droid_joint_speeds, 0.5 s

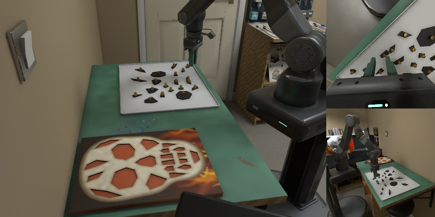R joints 66 45 91 0 45 -9, 192 -469 91, 0 1 -100, 85 53 0, 26. Torso joints 465. Base. Camera 911 547 571, -41 -75 -51, -88 48 0

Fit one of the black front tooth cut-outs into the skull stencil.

[-0.06, 0.20, -0.06, 0.00, -0.14, 0.40, 0.76, 0.000, 0.000, 0.000, 0.000]
